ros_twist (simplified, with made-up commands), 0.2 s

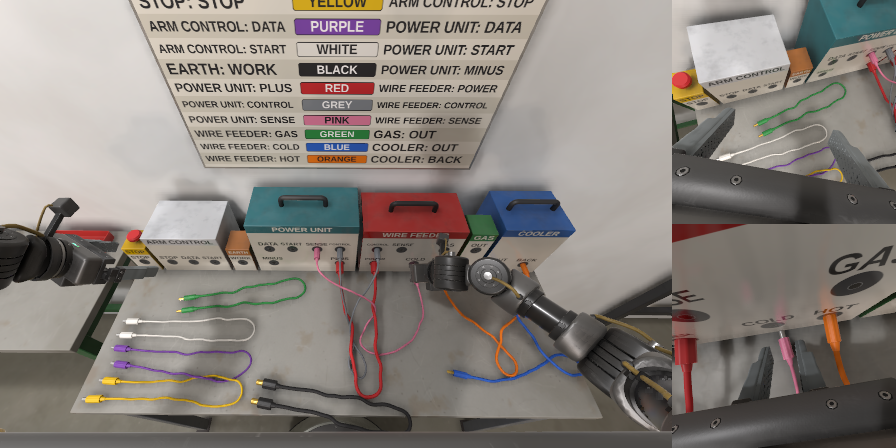R 546 -247 70, 50 3 -86, 5 -100 0, 27. L 440 415 315, 50 -28 -82, -48 -88 0, 110. Base. Head 0 51. Camera 126 0 820, 62 0 -78, 0 -100 0

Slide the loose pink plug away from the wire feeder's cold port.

right_twist: {linear: {x: 0.019, y: 0.006, z: -0.122}, angular: {x: 0.00, y: 0.01, z: 0.39}}
right_gripper: {position: 0.027}
left_twist: {linear: {x: 0.000, y: 0.000, z: 0.000}, angular: {x: 0.00, y: 0.00, z: 0.00}}
left_gripper: {position: 0.110}
cmd_vel: {linear: {x: 0.000, y: 0.000}, angular: {z: 0.00}}
head: {pan: 0.00, tilt: 0.00}
